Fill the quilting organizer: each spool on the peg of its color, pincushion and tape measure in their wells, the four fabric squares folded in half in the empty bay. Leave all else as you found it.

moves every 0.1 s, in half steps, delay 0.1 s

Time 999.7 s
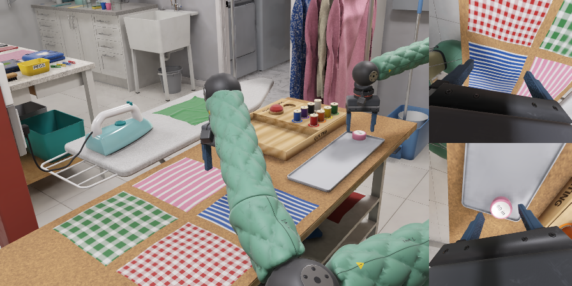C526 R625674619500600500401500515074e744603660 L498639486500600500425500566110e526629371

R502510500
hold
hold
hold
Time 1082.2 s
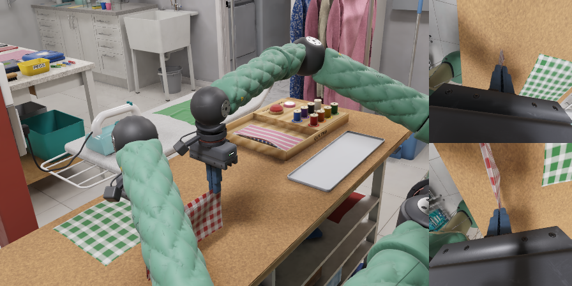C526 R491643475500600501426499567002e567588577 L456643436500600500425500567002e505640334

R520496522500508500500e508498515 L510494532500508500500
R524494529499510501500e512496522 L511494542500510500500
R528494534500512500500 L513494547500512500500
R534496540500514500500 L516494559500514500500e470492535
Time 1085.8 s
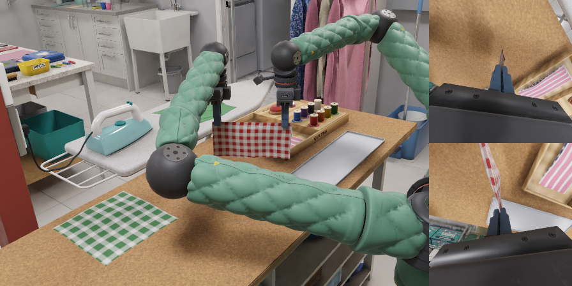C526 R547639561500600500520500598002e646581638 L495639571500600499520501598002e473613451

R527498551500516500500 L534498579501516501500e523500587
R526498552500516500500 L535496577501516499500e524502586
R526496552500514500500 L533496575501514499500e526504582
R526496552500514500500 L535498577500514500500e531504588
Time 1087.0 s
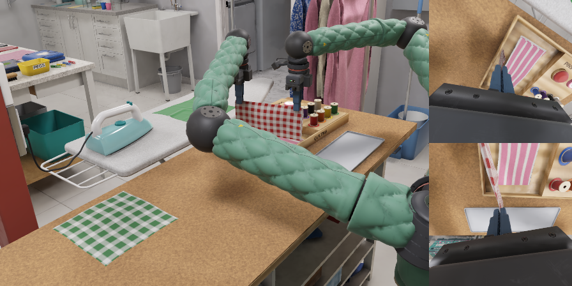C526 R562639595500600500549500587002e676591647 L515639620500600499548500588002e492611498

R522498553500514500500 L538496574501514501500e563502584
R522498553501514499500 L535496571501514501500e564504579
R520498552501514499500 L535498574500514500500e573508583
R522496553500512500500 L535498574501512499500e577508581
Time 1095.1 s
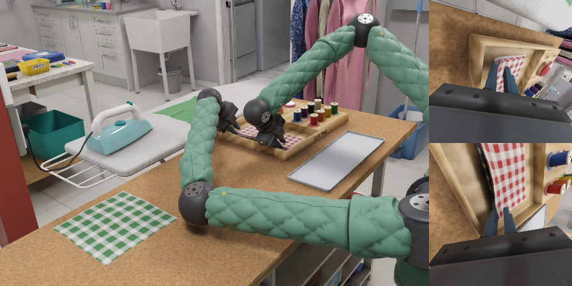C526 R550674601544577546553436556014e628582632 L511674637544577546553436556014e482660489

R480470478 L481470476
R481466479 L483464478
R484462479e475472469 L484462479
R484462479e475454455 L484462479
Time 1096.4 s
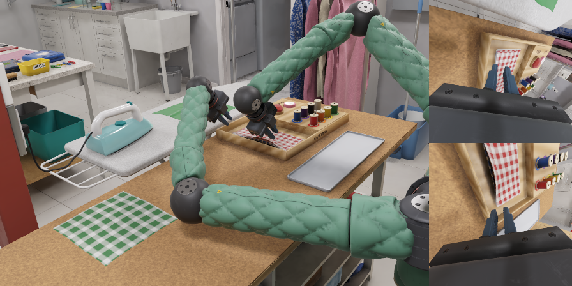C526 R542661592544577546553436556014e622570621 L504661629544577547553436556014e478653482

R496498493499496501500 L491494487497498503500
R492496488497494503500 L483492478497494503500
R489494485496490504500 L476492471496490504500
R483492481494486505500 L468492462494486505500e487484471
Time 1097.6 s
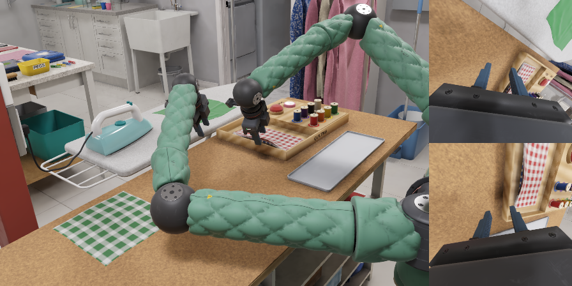C526 R528657580520588543536453580040e620573622 L480657602519588543536453580040e470642458

R462490470487474506500 L444492427486476505500
R459494470486476505500 L445492425486476505500
R459496470487476504500e472522496 L447492427487476504500e495486456
R456496467489476502500 L447494424489476502500e495488453
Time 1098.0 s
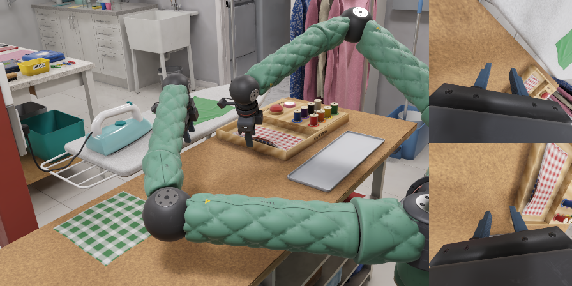C526 R519656574510593537522462590040e617575622 L468656586509593537523462590040e468638446

R456494467490478504500 L448496425489476502500e496494455
R453498467489476502500 L447496424489476502500e498496456
R453502467490476501500 L451500425490478501500e498498459
R452502468492478500500 L451502425492478500500e499502452
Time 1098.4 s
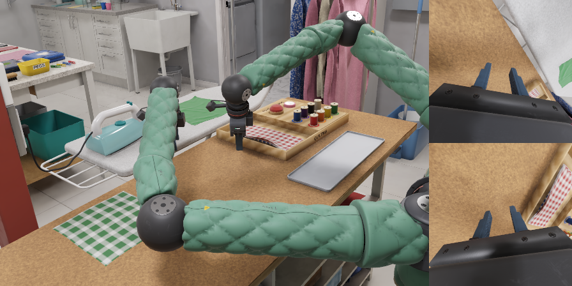C526 R510656567503595531507469595040e611578620 L457656571502595531507469595040e467634434

R451500467493480501500 L451500425492478500500e499500457
R451506464493478501500 L450502424492478500500e501504459
R449502465493478501500 L451498426493478501500e500502462
R452504465492478500500 L455502427493478501500e502508460
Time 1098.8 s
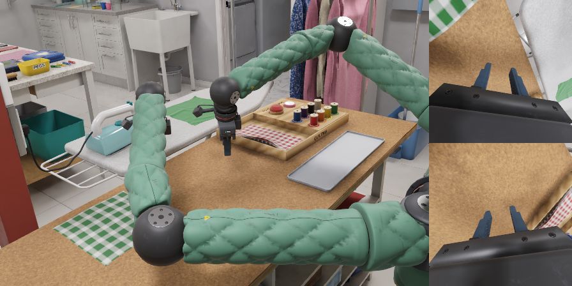C526 R499657560499597526492474596040e603582617 L446657556498597526492474596040e468633422

R448500466492478500500 L455502427492478500500e503502462
R448504466493478501500 L455504427492480500500
R446502465493478501500 L454502426493478498500
R445502463493478498500 L455500424493478498500
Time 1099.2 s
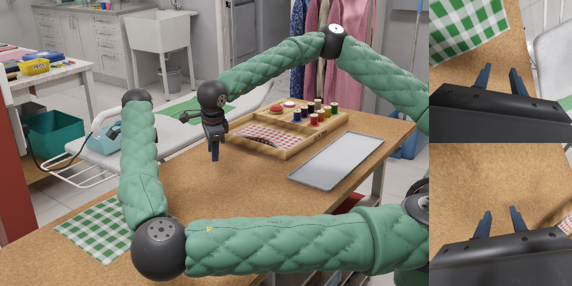C526 R489658554496598521479479595040e595586613 L437658542496598521480479596040e468633412

R446502465493480498500 L457500426493478498500
R445504463493478498500 L457502426493478498500e504502472
R444502465493478498500 L458502427493478498500e506498471
R442502463493478498500 L458500427492478497500
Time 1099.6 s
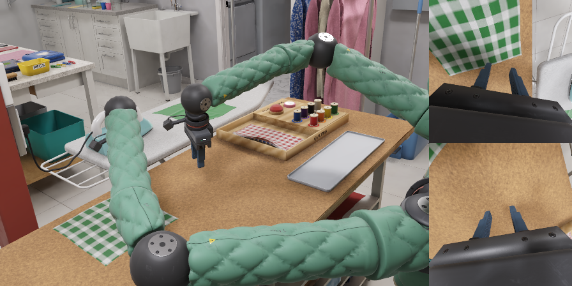C526 R476659545495599515463484591040e586592607 L427659525494599515463484591040e470634402

R441504462493478498500 L460500426492478497500
R442502463493478498500 L461502430493480498500
R442502463494478497500 L461502427494478497500
R442502463494478497500 L464502430494478497500e505502479
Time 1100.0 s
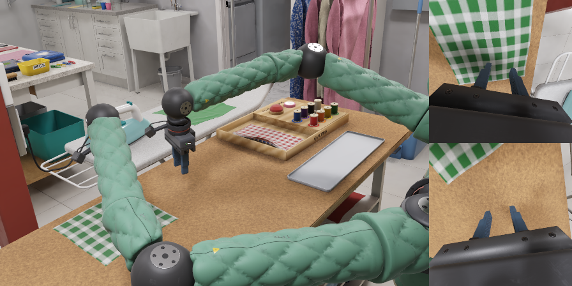C526 R465661538495599510450489586040e576598599 L419660512495599509450489586040e472634394

R441502462494478497500 L462500429493478495500
R438504462494478497500 L464498430493478495500
R440502460494480497500 L465504432493480495500
R440508460494480497500 L464508430494480497500
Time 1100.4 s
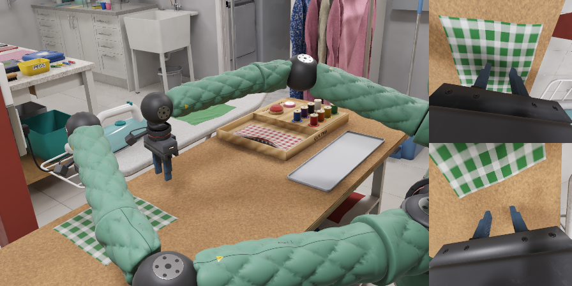C526 R450662530498600505435495576040e566604588 L409661496497600504436495576040e473634388

R441516462494480497500 L466514436494480497500
R450534469496482498500 L474530445494482497500e502514490
R466548477499488499500 L482546462497488497500e500516494
R483554491500494500500 L492554483499494499500e500522497
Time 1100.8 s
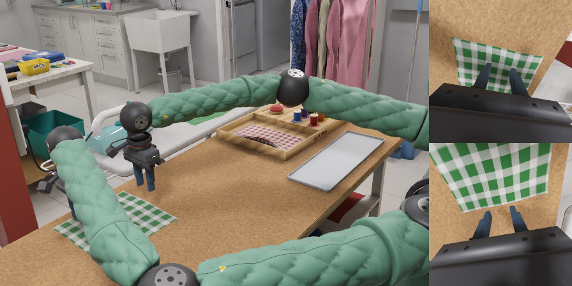C526 R439667522500600501426499567040e557611574 L403667483500600500426500568040e475636383

R497552497 L499550493e499522501
R504544502499500501500 L503544500
R504532499 L503532500
R503524500 L504524502
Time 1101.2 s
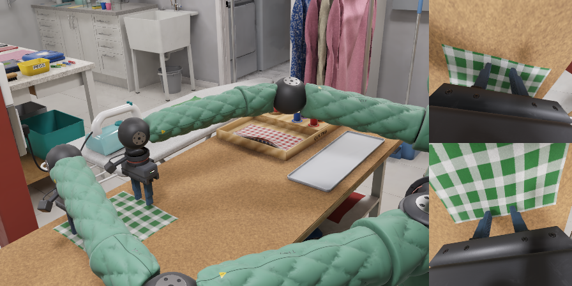C526 R437678522500600500425500566040e554617572 L402677482500600500425500566040e476638380

R501514499 L503512500
R503504500 L503502500
hold
hold
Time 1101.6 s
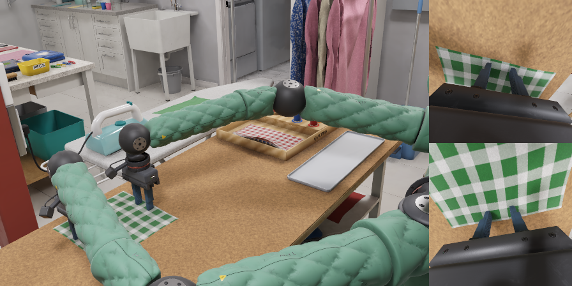C526 R437681521500600500425500566040e554619573 L402680482500600500425500566040e476640380

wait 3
R506496503 L506496503
hold
R506496503
hold
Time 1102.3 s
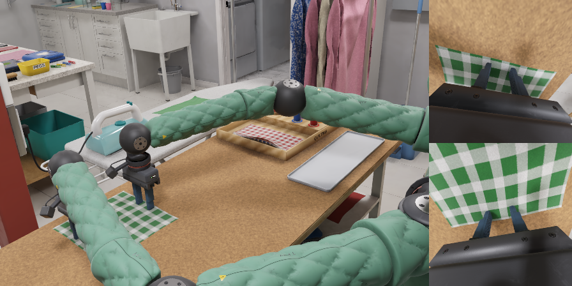C526 R437681522500600500425500566040e554619573 L402680482500600500425500566040e476640380

hold
hold
R503498500 L503498500
R503500500 L504500502
R503502500 L503502500
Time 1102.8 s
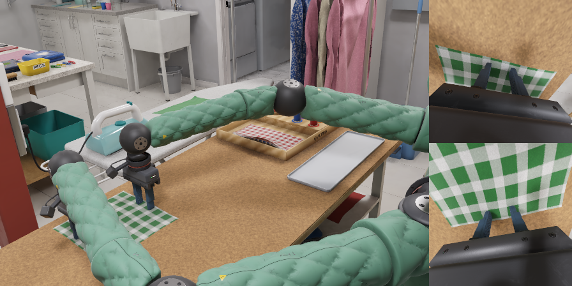C526 R437681522500600500425500566040e554619573 L402680482500600500425500566040e476640380

R503504500 L503502500
L503502500
R503502500500500500490 L503502500500500500490
R503502500500500500490 L503504500500500500490
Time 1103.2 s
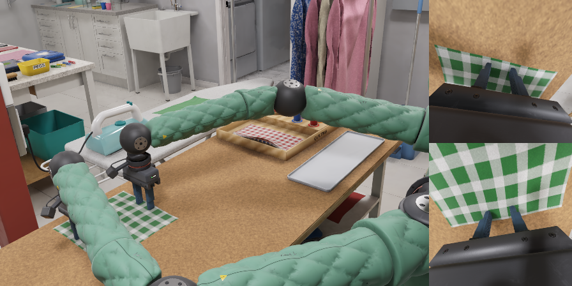C526 R437681522500600500425500566040e554620573 L402681482500600500425500566040e476640380

R503502500500500500490 L503502500500500500490
R503504500500500500490 L501502501500500500490
R503502500500500500490 L501502501500500500490
R503502500500500500490 L503502500500500500490
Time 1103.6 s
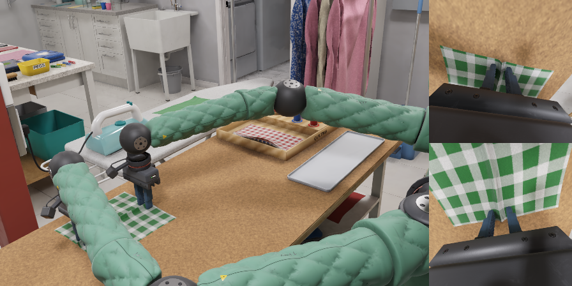C526 R437681522500600500425500566021e554620573 L402681482500600500425500566021e476640380

R503502500500500500490 L503502500500500500490
R503502500500500500490 L501502499500500500494
R504502499500500500494 L503502500500500500494
R504502499500500500494 L503500500
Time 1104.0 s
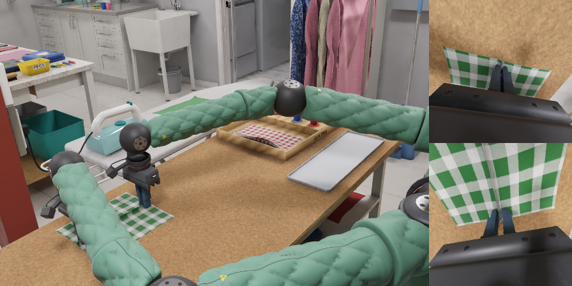C526 R437681522500600500425500566004e554620573 L402681482500600500425500566002e476640380

hold
L503502500
hold
hold
L503500500
hold
hold
L503502500
hold
hold
hold
hold
L503500500
hold
L503502500
hold
hold
hold
L503500500
hold
L503502500
hold
hold
hold
L503500500
hold
L503502500
hold
hold
hold
hold
R503504500 L503500500
hold
R503502500 L503502500
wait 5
L503500500
hold
L503502500
hold
hold
R503498500 L503496500499500501500
R503492500 L503492500
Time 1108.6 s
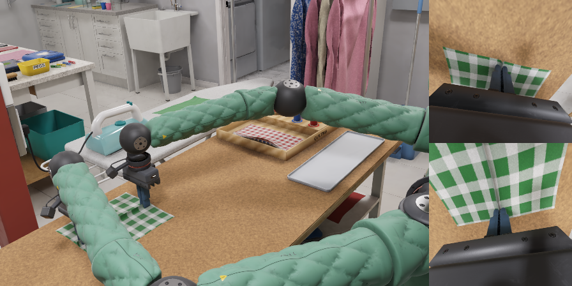C526 R437681522500600500425500566002e554620573 L402681482500600500425500566002e476641380

R504482502 L503480500
R506470500 L504468499
R506458500 L504458499
R504452499 L503454500
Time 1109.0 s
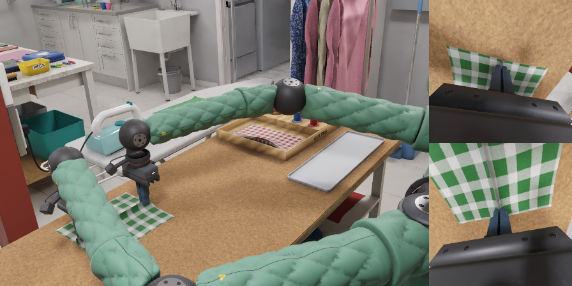C526 R437678522500600500425500566002e554618573 L402677482500600500425500566002e476640380

R503450500 L503448500
R503450500 L503446500
R503446500 L503446500
R503444500 L504444502
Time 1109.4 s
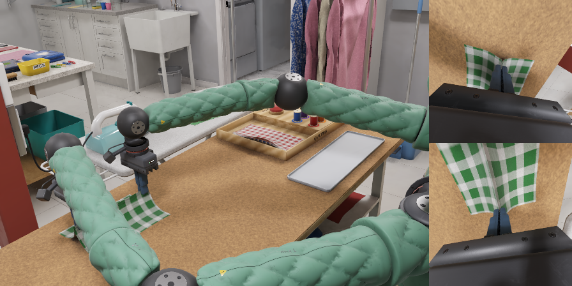C526 R437668522500600500425500566002e555614572 L402668482500600500425500566002e475637381

R506446500 L504444502
R503446500 L503444500
R503446500 L501446501
R503448500 L503446500e493480525
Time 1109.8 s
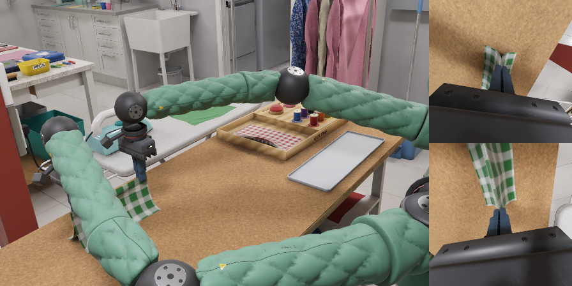C526 R437657522500600500425500566002e556609570 L402657482500600500425500566002e475634383

R504450499 L504448502
R506450500 L503448500
R504456502 L503456500
R504466502 L503464500
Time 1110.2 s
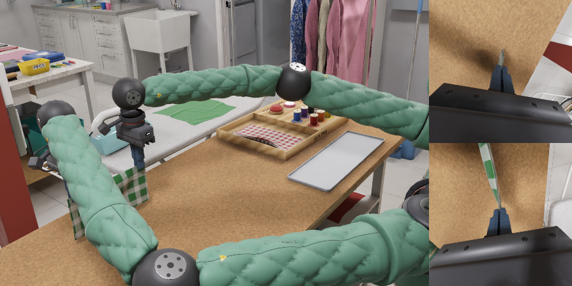C526 R437647522500600500425500566002e556605568 L402647482500600500425500566002e475630385

R503476500 L504476502
R503482500 L503484500
L503490500
hold
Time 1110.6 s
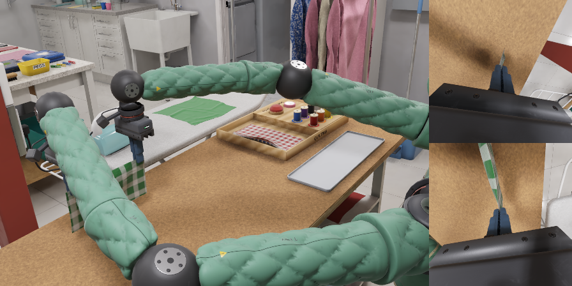C526 R437643522500600500425500566002e556603566 L402643482500600500425500566002e474628386

hold
hold
hold
hold
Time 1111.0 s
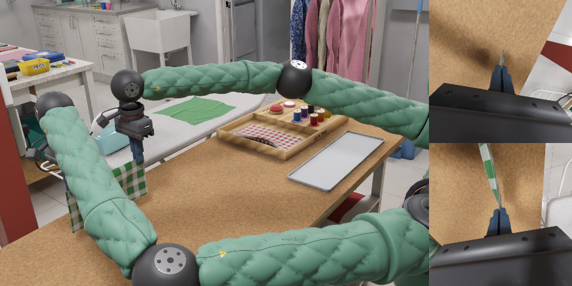C526 R437643522500600500425500566002e556602566 L402643482500600500425500566002e474628387

hold
R508496503500502500500 L505496506
R514496506500504500500 L509494510500502500500
R522494512500506500500 L515494519500506500500
R529494517500508500500 L519494526500508500500
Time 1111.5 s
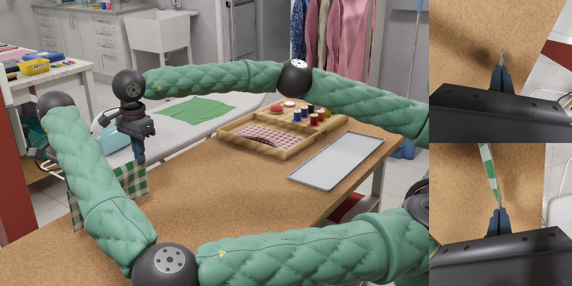C526 R438643522500600500426500567002e557602567 L402643483500600500426500567002e474628387

R537494520500510500500 L522494536500510500500
R543496526500514500500 L525494542500514500500
R551494529500516500500 L532494550500516500500e490500536
R558494534500518500500 L536494557500518500500e488496543
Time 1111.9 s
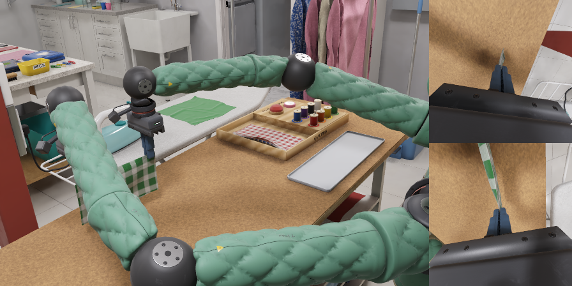C526 R446643527500600500432500573002e561600576 L407643491500600500432500573002e473628391

R562492535500518500500 L538492563500518500500e489498545
R565492538500520500500 L542494567500520500500e488496552
R563492537500520500500 L542494570500520500500e492484548
R563494537500520500500 L542492567500520500500e493474549
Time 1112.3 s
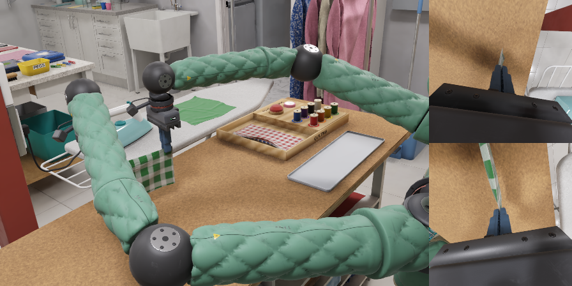C526 R458642534500600501442499582002e570597590 L414642504500600499442500582002e472626397

R562494535499520499500 L542490567500520500500e493482552
R563494537499520499500e536496543 L543492569500520500500e489496556
R559494535500520500500 L543494569500520500500e492500556
R562492535500522500500 L543494569500520500500
